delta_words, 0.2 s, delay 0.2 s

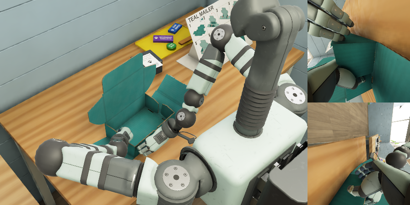R -22 955 728, -42 83 37, -67 0 -74, 34, tips 13 16 105, 18 62 106, 3 63 106, -10 63 102. L -140 971 785, -52 69 50, -69 0 -73, 0, tips 12 -34 104, 18 -43 105, 2 -43 106, -10 -43 102. Base. Camera 1010, 0 70 71, 100 0 0

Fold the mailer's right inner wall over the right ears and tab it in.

R right 8 up 3 away 2 tipnear 1 tipright 1t499500500i499501500r498503501 L right 2 down 3 near 2 tipaway 2 tipleft 3t508464475i498523486m502510494r501504498
